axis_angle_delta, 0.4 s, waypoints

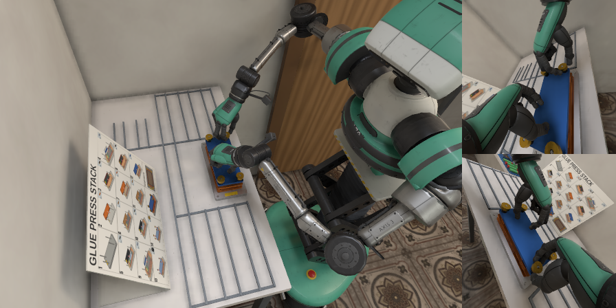R 420 -252 79, 0 0 -100, 84 54 0, 23, tips 14 27 124, 25 64 124, 6 67 124, -10 43 56, -22 42 51. L 463 -121 76, 6 -10 -99, -56 82 -11, 37, tips 15 -20 125, 23 -72 125, 6 -73 125, -10 -40 66, -22 -39 60. Base. Camera 654 490 948, -20 -59 -78, -97 25 6

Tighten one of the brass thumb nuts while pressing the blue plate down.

right position: 0.3 -0.1 0.0; rotation: 0.01 0.00 1.00 39.7; gripper: 3.8; thumb: 0.1 -0.7 0.0; index: -0.1 1.0 0.1; middle: 0.0 0.6 0.1; ring: 0.0 -0.2 0.7; little: 0.1 -0.3 0.5
left position: 0.0 0.0 -1.0; rotation: -0.86 -0.29 0.42 0.4; gripper: 3.5; thumb: 0.3 -0.2 0.0; index: 0.0 0.0 0.0; middle: 0.0 0.1 0.0; ring: 0.0 0.0 0.0; little: 0.0 0.0 0.0
base: 0.0 0.0 0.0
